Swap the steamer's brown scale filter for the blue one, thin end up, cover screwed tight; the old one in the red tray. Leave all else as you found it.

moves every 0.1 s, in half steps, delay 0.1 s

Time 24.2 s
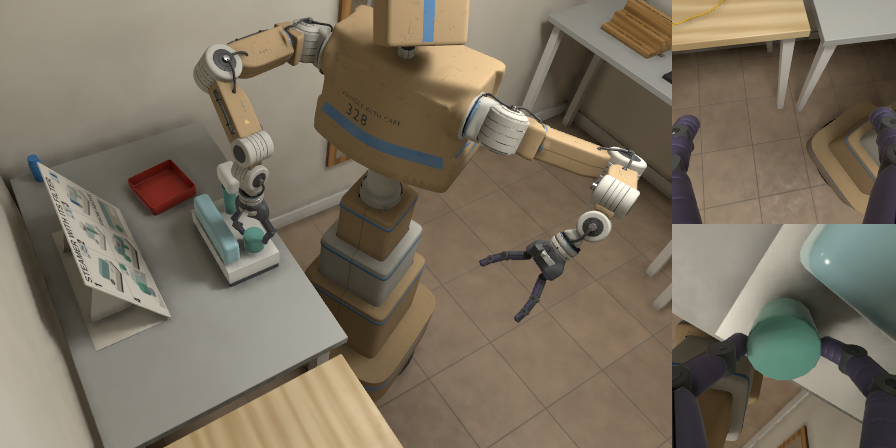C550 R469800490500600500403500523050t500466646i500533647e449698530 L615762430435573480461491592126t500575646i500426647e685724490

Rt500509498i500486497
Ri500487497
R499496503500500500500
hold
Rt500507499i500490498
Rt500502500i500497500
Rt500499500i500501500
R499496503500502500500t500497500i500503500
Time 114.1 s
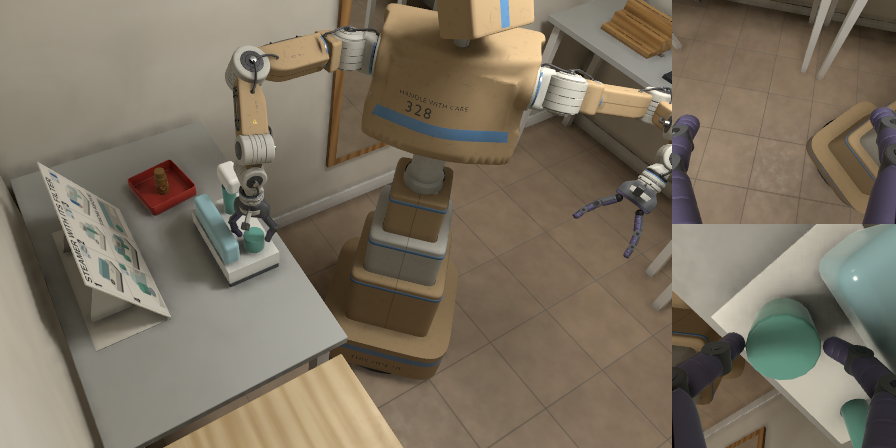C550 R469800490500600500401500513060t500462646i500538647e465704537 L687762474446573459432491573126t500575646i500426647e732725554

hold
Rt500505500i500495500
hold
Rt500505500i500495500
R499498503499510498500t500503499i500496499
R499498503499552498500t500510498i500486497
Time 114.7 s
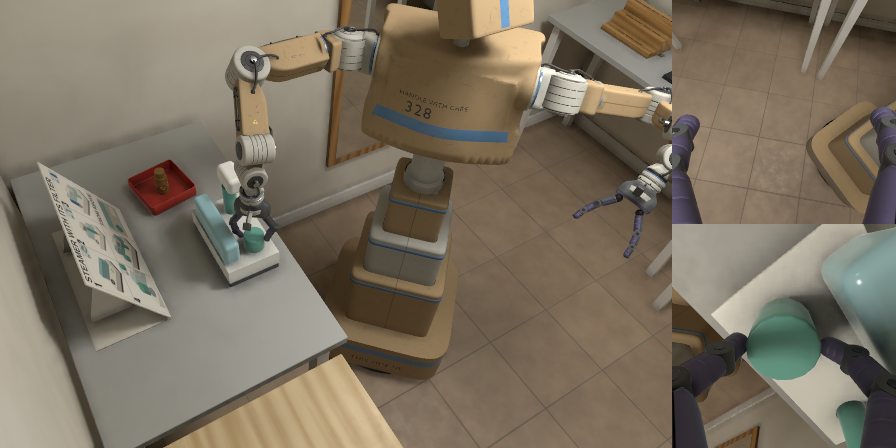C550 R469800490499600500401499512053t500465646i500535647e465704537 L687762474446573459432491573126t500575646i500426647e732725554

R499498503500594500500t500517495i500476493
R499498503500614500500t500517495i500475493
R499498503500616500500t500518496i500476494
R499498503500616500500t500515497i500479495
R499498503500616500500t500514497i500480496
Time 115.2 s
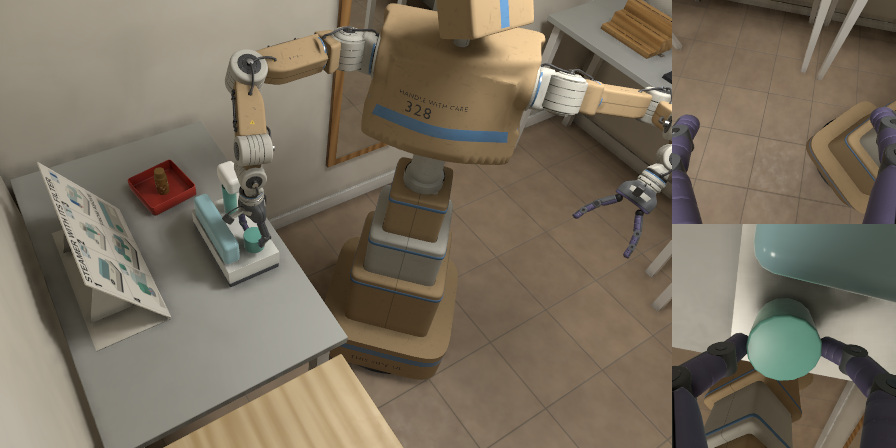C550 R469801490500600500442500581049t500467646i500533646e464707538 L687762474446573459432491573126t500575646i500426647e732725554

R499498503500620500500t500513497i500482496e503508501
R499498503500608500500t500512498i500483497e502496496
R499498503500570500500t500511498i500484497
Ri500485497
hold
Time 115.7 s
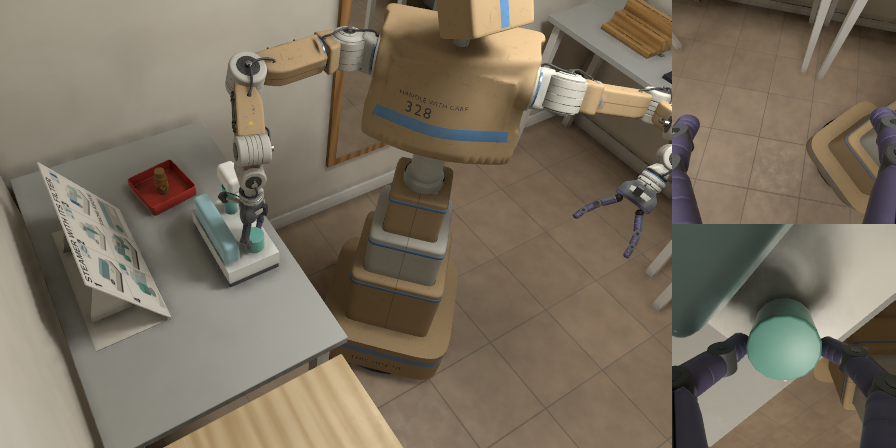C550 R469801490500600500532500595050t500467646i500533646e463709539 L687762474446573459432491573126t500575646i500426647e732725554

Rt500510498i500486497
Rt500508499i500489498
Rt500503500i500496500
Rt500499500i500501500
R499498503500498500500t500497500i500503500
R499498503500488500500t500496500i500504500
R498498501500448500500
R498498501500406500500
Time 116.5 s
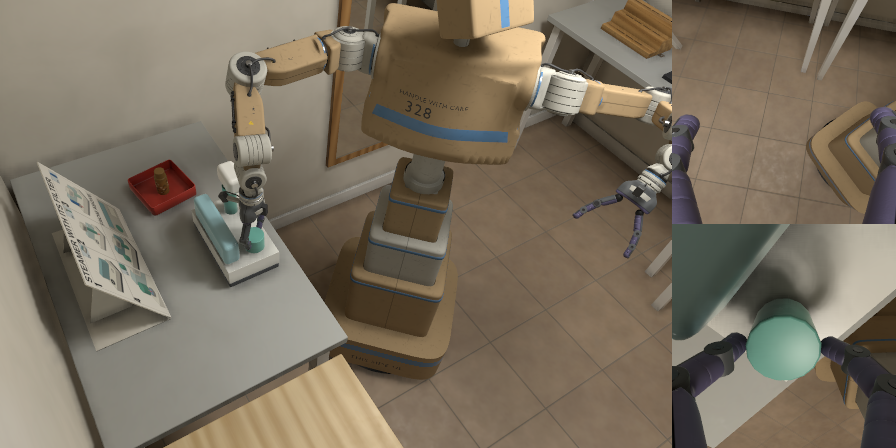C550 R469801490500600500530500595056t500463646i500536647e463709539 L687762474446573459432491573126t500575646i500426647e732725554

R499498503500388500500
R501498502500382500500
R499496503500384500500
R499496503499386498500
R499498503499382498500
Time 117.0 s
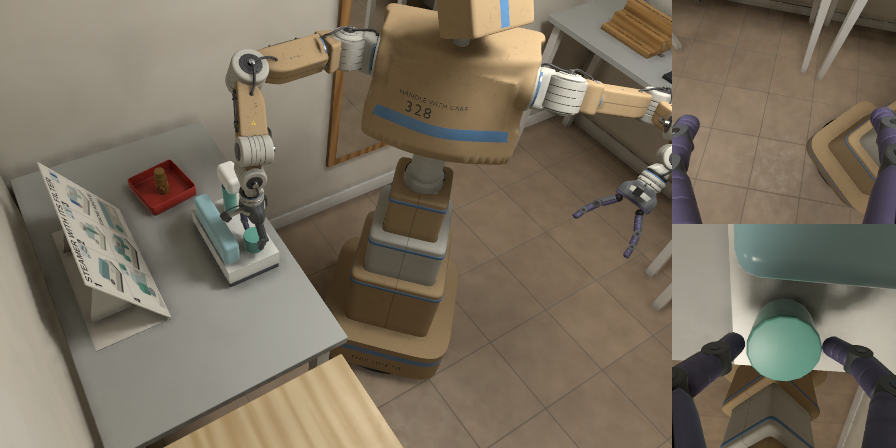C550 R469801490499600500435499576059t500462646i500538647e464706538 L687762474446573459432491573126t500575646i500426647e732725554

R499498503500390500500
R499498503500434500500
R498498501500476500500
hold
hold
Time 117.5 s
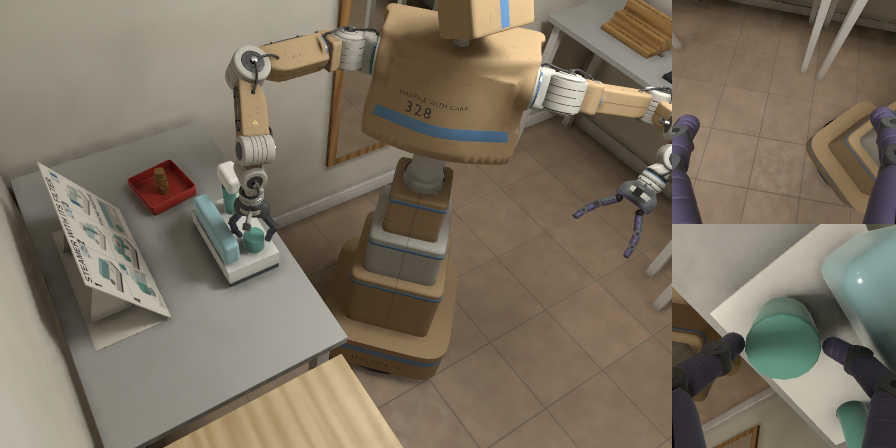C550 R469801490500600500401500511059t500462646i500538647e465703537 L687762474446573459432491573126t500575646i500426647e732725554

Rt500505500i500495500
R502498503
Rt500505500i500495500
R499498503500510500500t500506498i500490498
R499498503500552500500t500515496i500477494
R499498503498594501500t500520494i500469490
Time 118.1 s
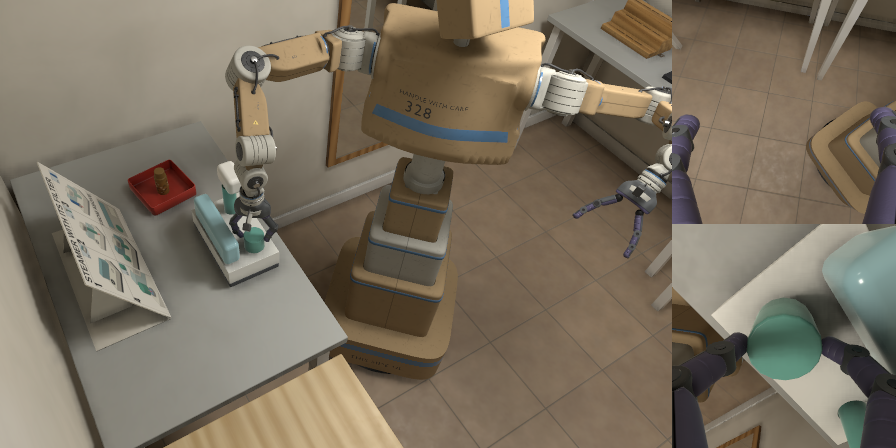C550 R469801490500600500402500521051t500466646i500534646e465704537 L687762474446573459432491573126t500575646i500426647e732725554

R499496503497612499500t500518495i500473492
R499496503499616498500t500518496i500474493
R499496503500618500500t500515497i500478495
R499496503500618500500t500514497i500480495
R499496503500616500500t500513497i500482496
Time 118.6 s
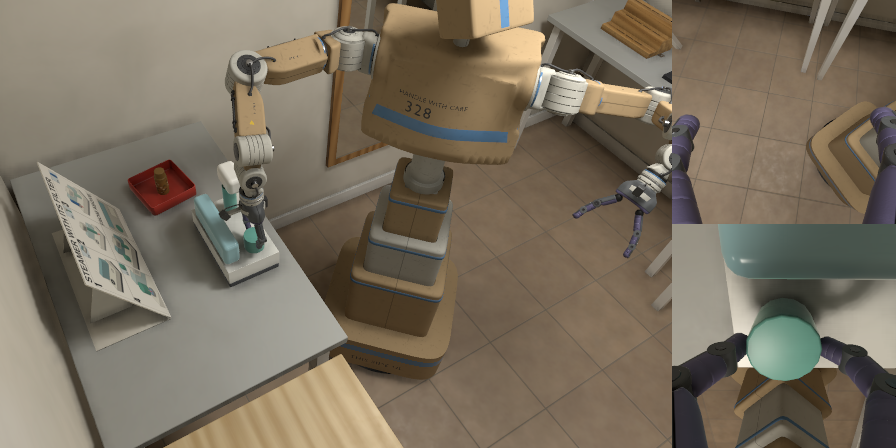C550 R469801490500600500461500592049t500467646i500533646e463708539 L687762474446573459432491573126t500575646i500426647e732725554

R499496503500610500500t500512498i500484497e501502497
R499496503500568500500t500511498i500485497
R499496503500524500500
Rt500510498i500486497
hold
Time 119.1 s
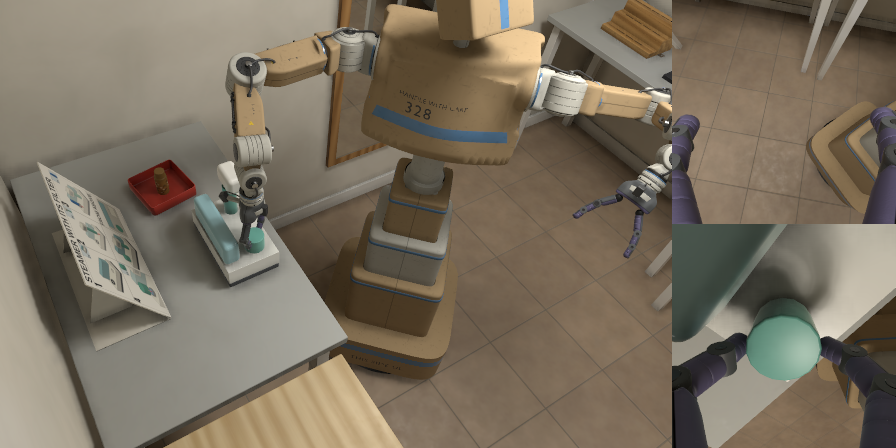C550 R469801490500600500534500594050t500466646i500533646e463710539 L687762474446573459432491573126t500575646i500426647e732725554

Rt500508499i500490498
Rt500503500i500496500
Rt500499500i500501500
R499496503500498500500t500497500i500503500
R499498503500488500500t500496500i500504500
R501498502500448500500
R500498500500406500500e504484492
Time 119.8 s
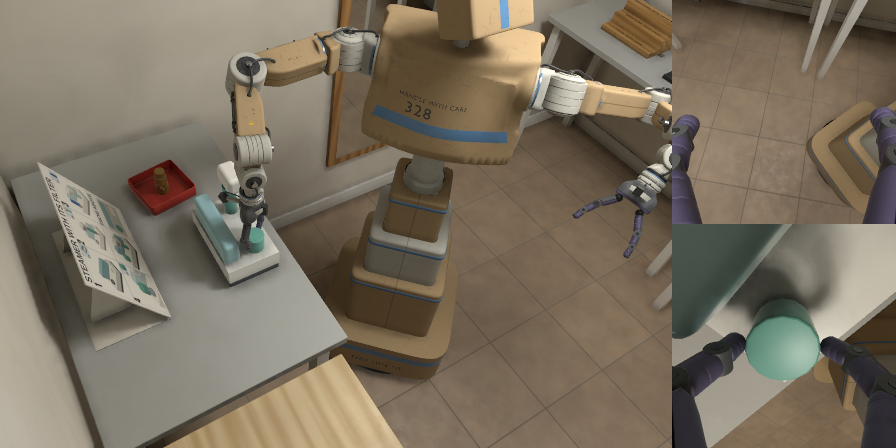C550 R469801491500600500525500597058t500462646i500536647e463709539 L687762474446573459432491573126t500575646i500426647e732725554

R498498501500386500500
R499498503499386498500
R499498503499384498500i500501500
R499496503500384500500
R499496503500382500500
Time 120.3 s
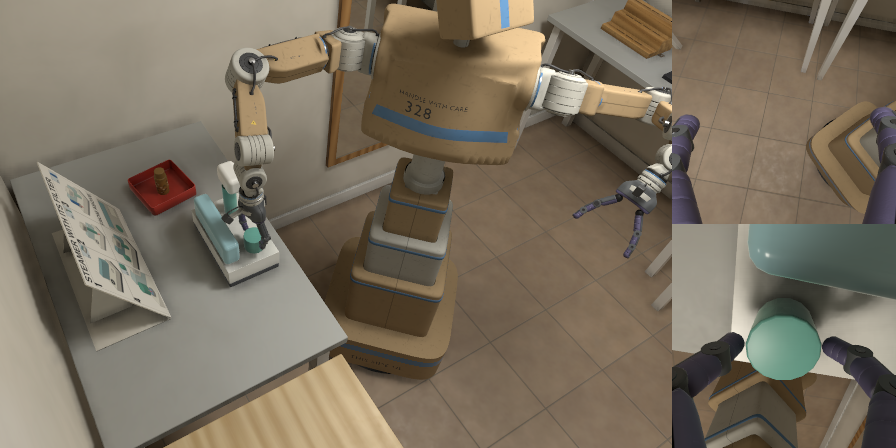C550 R469801490500600500427500568060t500461646i500538647e464706538 L687762474446573459432491573126t500575646i500426647e732725554

R501498502500394500500
R499498503500434500500
hold
hold
hold
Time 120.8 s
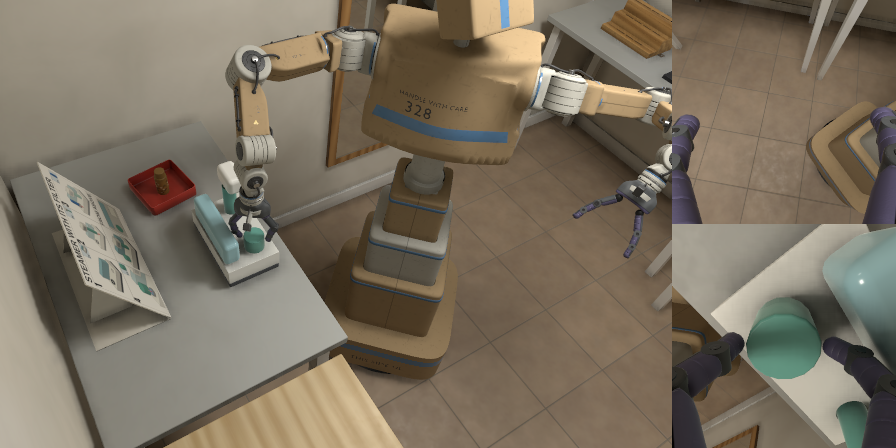C550 R469801490500600500401500512060t500461646i500538647e465703537 L687762474446573459432491573126t500575646i500426647e732725554

Rt500505500i500495500
hold
Rt500505500i500495500
R498498501500510500500t500504499i500494499
R498498501500552500500t500511497i500484496
R499498503498594501500t500518495i500475493
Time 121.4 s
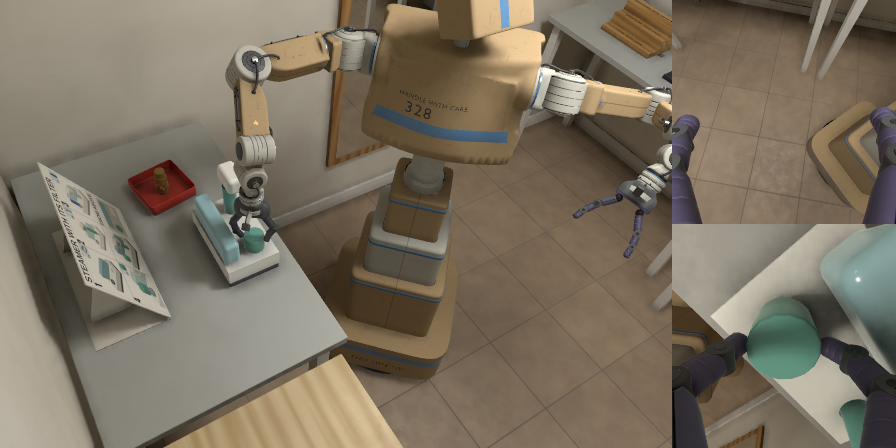C550 R469801490500600501402500521052t500466646i500534647e465703537 L687762474446573459432491573126t500575646i500426647e732725554

R499498503498612501500
R498498501500618500500t500516496i500477494
R498498501500618500500t500514497i500480495
R499498503498618501500t500513497i500482496
R499498503498616501500t500512498i500483497
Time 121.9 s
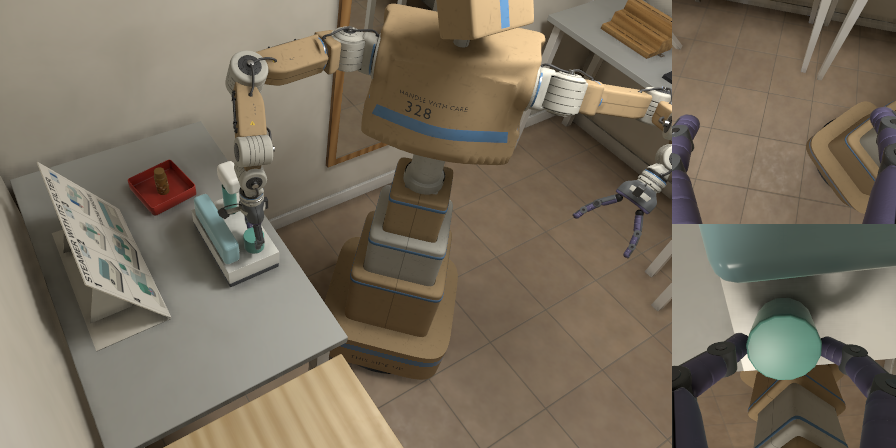C550 R469801490500600500471500596050t500467646i500533646e464708538 L687762474446573459432491573126t500575646i500426647e732725554

R498498501499608498500t500511498i500484497
R498498501499568498500i500485497e498500497
R499498503t500510498
Rt500509498i500486497
hold
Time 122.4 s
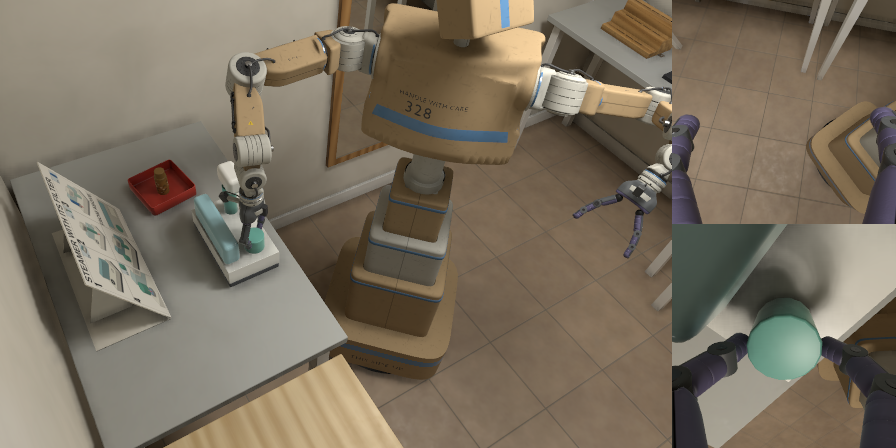C550 R469801490500600500534500594050t500467646i500533646e463710539 L687762474446573459432491573126t500575646i500426647e732725554

Rt500507499i500490498
Rt500502500i500496500
Rt500499500i500501500
R499498503500498500500t500497500i500503500
R499498503500488500500t500496500i500504500
R499498503500452500500
R499498503500416500500
R499498503500398500500
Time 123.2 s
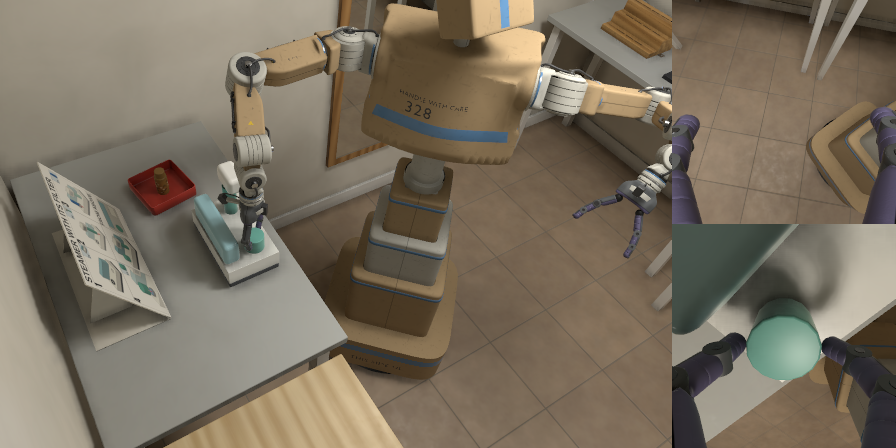C550 R469801490500600500517500598058t500462646i500537647e463709539 L687762474446573459432491573126t500575646i500426647e732725554

R500496500500396500500
R498498501500394500500
R499498503500396500500
R499498503500396500500
R499498503500402500500e506482494
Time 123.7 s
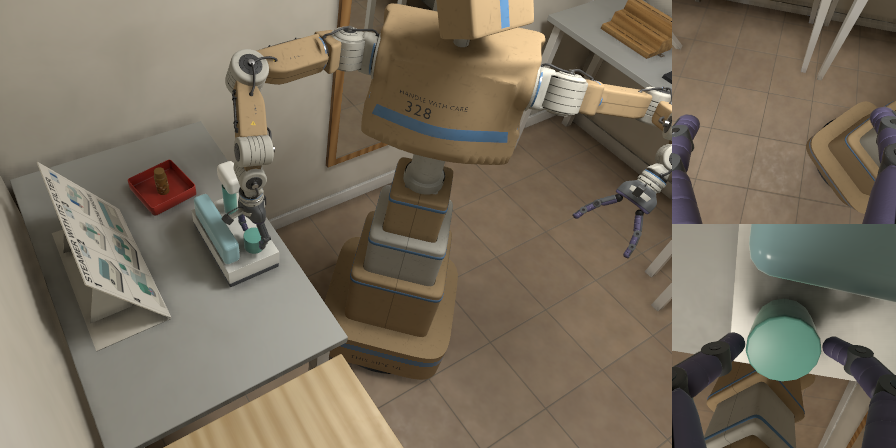C550 R469801490500600500428500569060t500462646i500538647e464706538 L687762474446573459432491573126t500575646i500426647e732725554

R499498503500442500500
R499496503499478498500
hold
hold
R499498503500502500500t500505500i500495500
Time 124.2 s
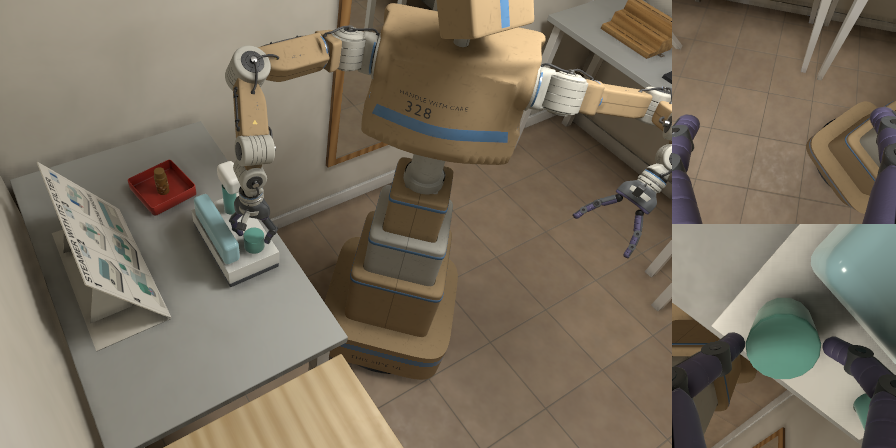C550 R469801490500600500404500528060t500462646i500538647e465704537 L687762474446573459432491573126t500575646i500426647e732725554

hold
R500498500500502500500t500505500i500495500
R498498501500510500500t500500499i500495500
R499498503498542501500t500506499i500491499
R499500503498574501500t500517496i500476494
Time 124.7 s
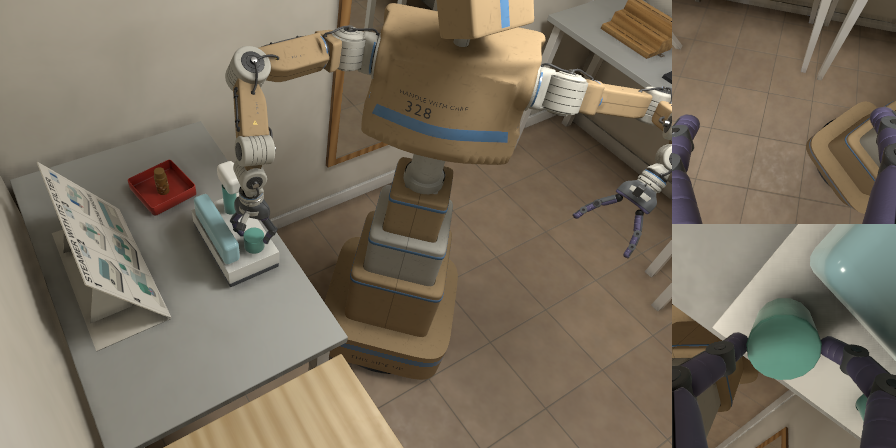C550 R469801490500600500405500532053t500465646i500534647e465704537 L687762474446573459432491573126t500575646i500426647e732725554

R499498503500590500500t500527492i500463486
R499498503500588500500t500529491i500460484
R499498503500562500500
R499498503500538500500i500461485
R499498503500526500500t500526492i500463486
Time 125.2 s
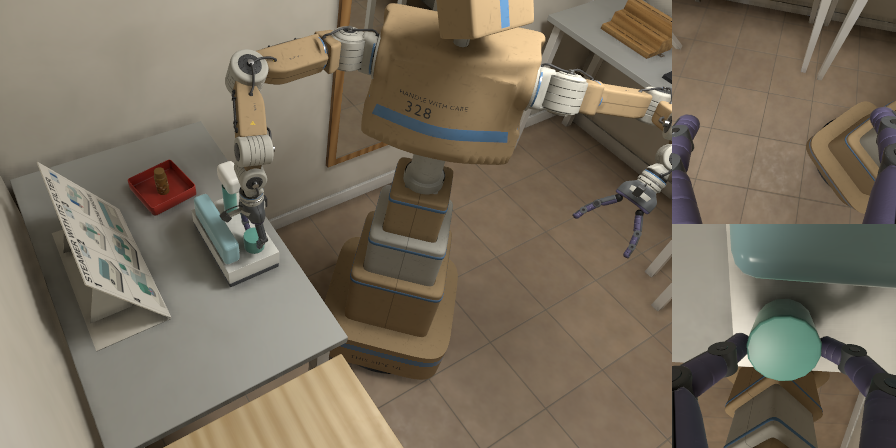C550 R469801490500600500449500586048t500467646i500532647e464707538 L687762474446573459432491573126t500575646i500426647e732725554

R499498503500524500500t500525492i500464486
R499498503500524500500i500465487
R499498503500524500500
R499498503500524500500
R499498503500524500500
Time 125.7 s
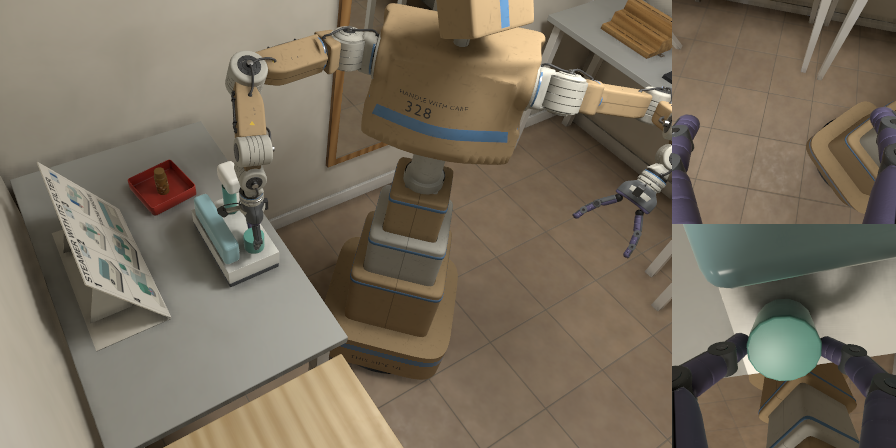C550 R469801490500600500470500595049t500467646i500532647e464708538 L687762474446573459432491573126t500575646i500426647e732725554

R499498503500518500500
R499498503500512500500
R499498503500510500500
R499498503500510500500
R499498503499510498500
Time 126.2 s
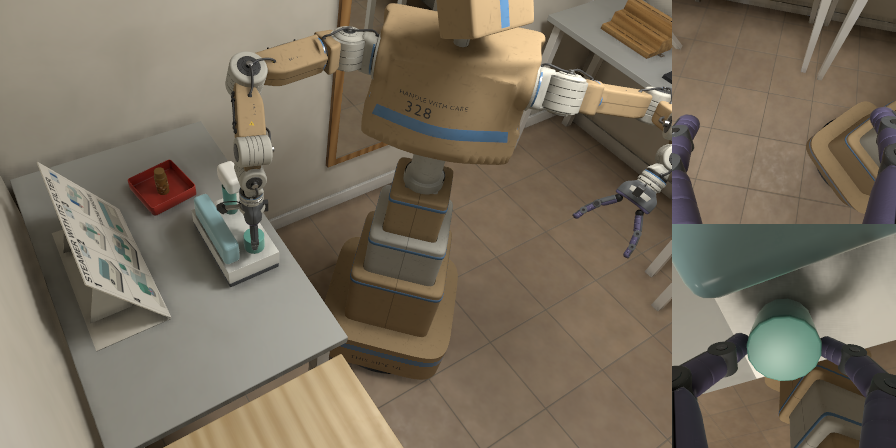C550 R469801490500600500483500599049t500467646i500532647e464709538 L687762474446573459432491573126t500575646i500426647e732725554

R499498503499510498500
R499498503500510500500
R499498503500510500500
R499498503500510500500
R499498503500510500500
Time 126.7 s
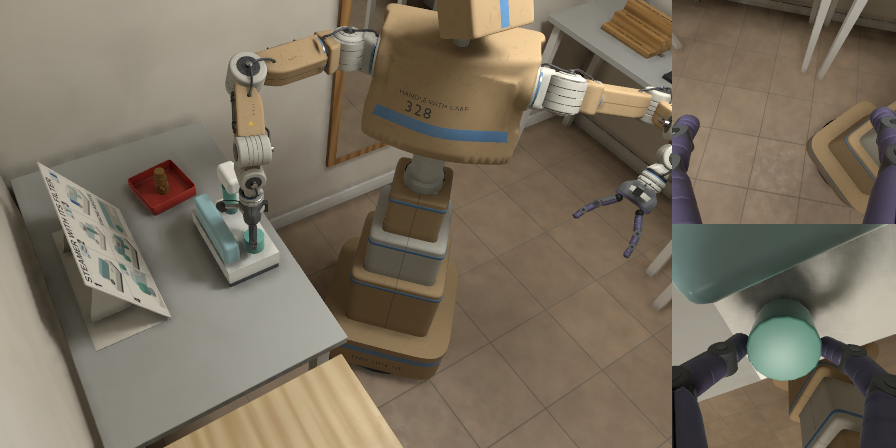C550 R469801490500600500490500600049t500467646i500532647e463709539 L687762474446573459432491573126t500575646i500426647e732725554

R499498503500498500500
hold
hold
hold
hold
Rt500514497i500479495
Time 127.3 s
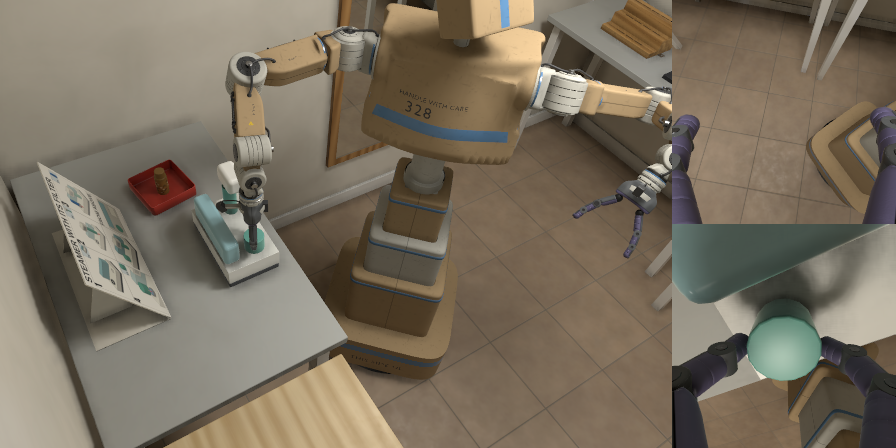C550 R469801490500600500490500599050t500467646i500533647e463709539 L687762474446573459432491573126t500575646i500426647e732725554

Rt500501500i500498500
Rt500498500i500502500
Rt500496500i500504500
Rt500492500i500509500
Rt500490500i500509500
Rt500494500i500506500
Rt500498500
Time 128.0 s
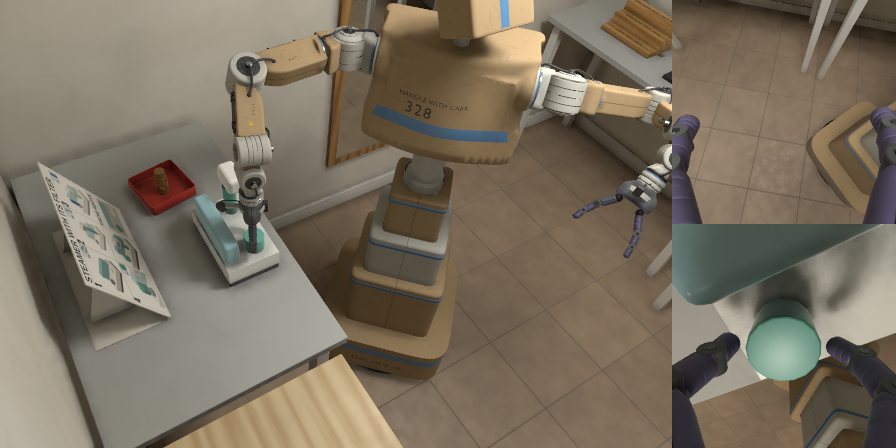C550 R469801490500600500491500600069t500457646i500542647e463709539 L687762474446573459432491573126t500575646i500426647e732725554

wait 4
R499486503
R499462503
R501446504498498501500e498462508
R504442507496490505500e498454511
R508442512493480512500e499454513
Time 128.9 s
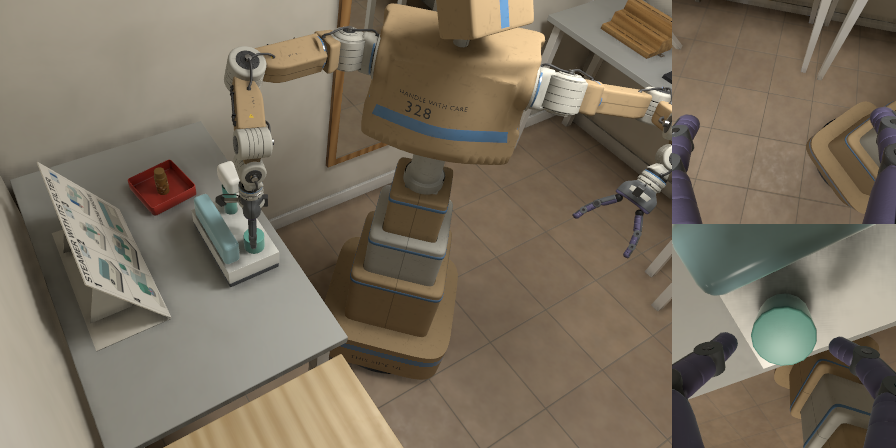C550 R469795490500600499490501599070t500456646i500543647e463705540 L687762474446573459432491573126t500575646i500426647e732725554

R513450520491468518500e496458519
R520460525488462525500
R520462525486458526500
R517466525486456526500
R517468525486456526500e500476517
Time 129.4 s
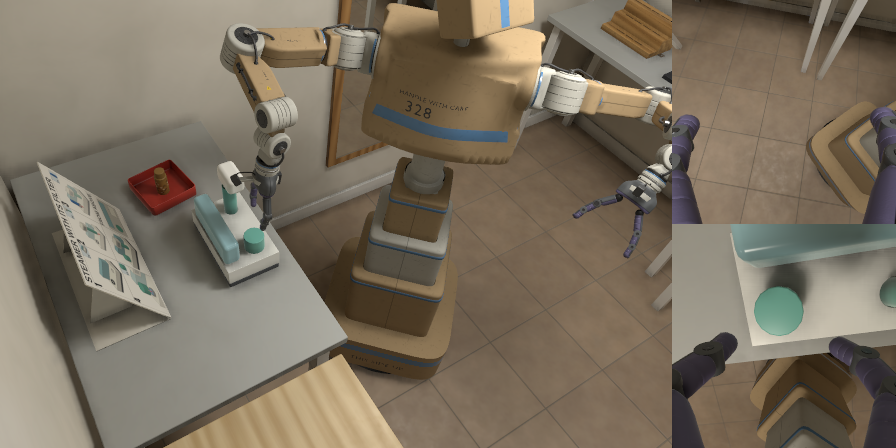C550 R473782495483598487460506592070t500456646i500543647e461695547 L687762474446573459432491573126t500575646i500426647e732724554

R517466525486458526500e503468515
R517466525487462523500e503472515
R517468525490466521500
R515472522494474516500e506476506
R510480515495484511500e507474503
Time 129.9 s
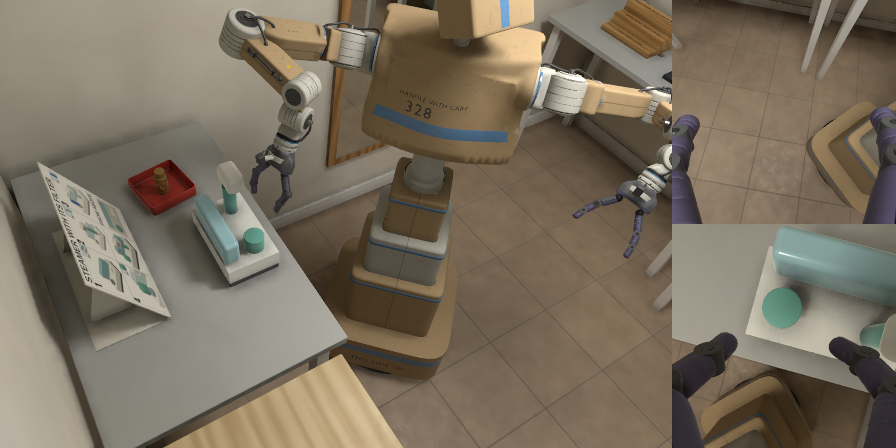C550 R477773500469589465428502569070t500456646i500543647e461688552 L687762474446573459432491573126t500575646i500426647e732725554

R504488509
hold
hold
hold
hold
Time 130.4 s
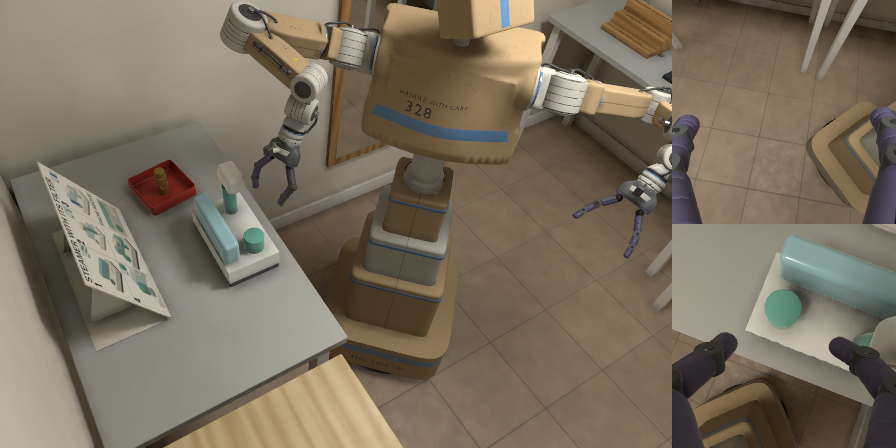C550 R479770502468586461423500564070t500456646i500543647e462685552 L687762474446573459432491573126t500575646i500426647e732724554

hold
hold
hold
hold
hold
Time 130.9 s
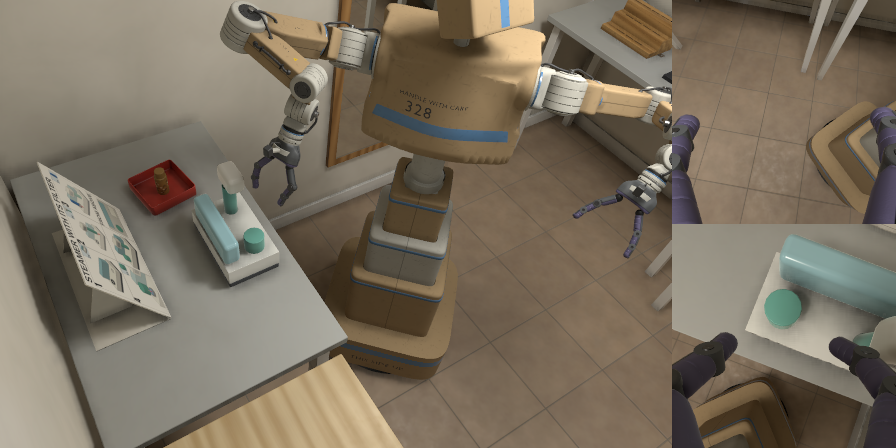C550 R479770502468586461423500564070t500456646i500543647e462685552 L687762474446573459432491573126t500575646i500426647e732724554

done
